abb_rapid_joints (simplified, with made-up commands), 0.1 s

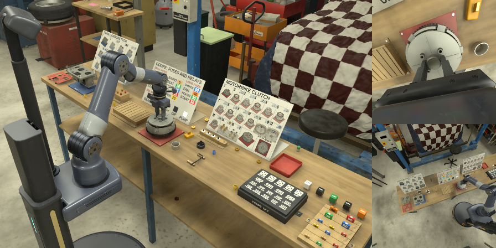R joints -10 42 76 0 62 10, 558 89 107, -1 1 -100, 0 -100 -1, 35. Torso joints 528. Base. Camera -476 -1135 1099, 59 59 -55, 71 -71 0
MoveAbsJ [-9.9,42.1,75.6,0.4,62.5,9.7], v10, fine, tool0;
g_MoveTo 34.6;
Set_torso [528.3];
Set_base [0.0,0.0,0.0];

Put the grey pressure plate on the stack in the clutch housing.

MoveAbsJ [-9.8,42.4,76.0,0.4,61.8,9.6], v40, fine, tool0;
g_MoveTo 0.2;
Set_base [0.0,-0.1,0.0];
